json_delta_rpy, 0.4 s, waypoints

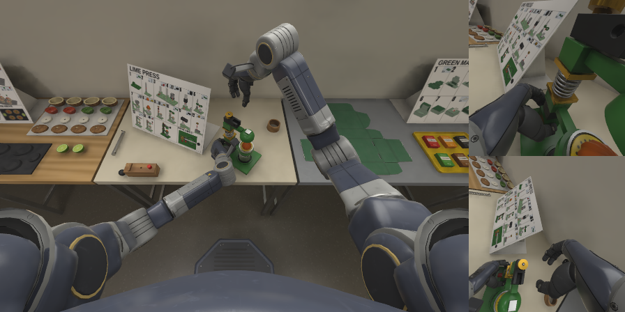R 580 -19 303, 0 0 -100, 87 50 0, 40, tips 15 19 124, 24 74 125, 6 74 125, -10 40 66, -22 39 60. L 566 24 48, 62 -45 -64, -59 -81 0, 34, tips 15 -21 125, 23 -70 125, 6 -71 125, -10 -43 56, -22 -42 51. Base. Head 0 58. Camera 104 0 698, 53 0 -85, 0 -100 0

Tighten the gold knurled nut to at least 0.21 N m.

{"right": {"position": {"x": -1.9, "y": 3.0, "z": -1.1}, "rotation": {"roll": -0.1, "pitch": 0.0, "yaw": 0.0}, "thumb": {"thumb_x": -0.1, "thumb_y": -0.2, "thumb_z": -0.2}, "index": {"index_x": 0.0, "index_y": 0.1, "index_z": 0.0}, "middle": {"middle_x": 0.4, "middle_y": -0.2, "middle_z": 0.1}, "ring": {"ring_x": -0.1, "ring_y": 0.0, "ring_z": -0.6}, "little": {"little_x": 0.2, "little_y": 0.0, "little_z": 0.1}}, "left": {"position": {"x": -0.5, "y": 0.3, "z": 1.0}, "rotation": {"roll": 0.0, "pitch": 0.1, "yaw": -0.7}, "grip": 0.20, "thumb": {"thumb_x": -0.1, "thumb_y": -30.0, "thumb_z": -10.0}, "index": {"index_x": -1.0, "index_y": 12.6, "index_z": -3.0}, "middle": {"middle_x": 0.0, "middle_y": 10.7, "middle_z": -3.3}, "ring": {"ring_x": -0.1, "ring_y": -0.3, "ring_z": -0.3}, "little": {"little_x": 0.7, "little_y": 0.9, "little_z": 0.8}}, "base": {"forward": -0.1, "left": 0.2, "turn_left": 0.1}}
